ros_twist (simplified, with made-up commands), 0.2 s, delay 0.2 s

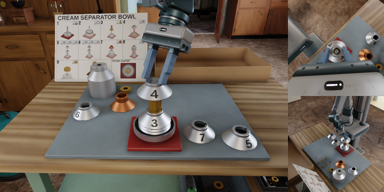R 379 310 189, -38 31 -87, 64 77 -1, 43. Base. Camera -69 308 393, 87 5 -50, 5 -100 -3

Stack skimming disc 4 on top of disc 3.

twist: {linear: {x: 0.000, y: 0.000, z: -0.111}, angular: {x: 0.04, y: 0.00, z: 0.00}}
gripper: {position: 0.033}
cmd_vel: {linear: {x: 0.000, y: 0.000}, angular: {z: 0.00}}
